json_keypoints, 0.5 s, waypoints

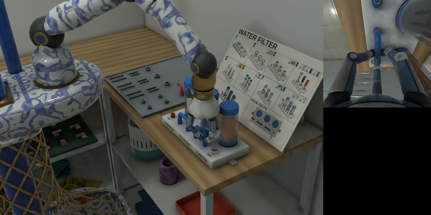R 396 -437 64, 2 1 -100, 88 -47 1, 7, tips 0 -10 146, 11 6 146, -11 6 146. Base. Camera -135 -1278 782, 36 77 -52, 89 -45 -6
{"arm": {"points": [393.7, -438.4, 184.0, 384.1, -430.7, 63.8, 408.2, -443.7, 64.2], "thumb": [0.0, -10.4, 145.6], "index": [10.5, 5.8, 145.9], "middle": [-11.0, 6.2, 145.9]}, "base": [0.0, 0.0, 0.000]}

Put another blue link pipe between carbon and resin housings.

{"arm": {"points": [393.8, -438.3, 184.2, 381.2, -429.0, 64.0, 411.2, -445.2, 64.4], "thumb": [0.0, -14.8, 145.2], "index": [14.1, 7.5, 145.5], "middle": [-14.7, 7.9, 145.5]}}
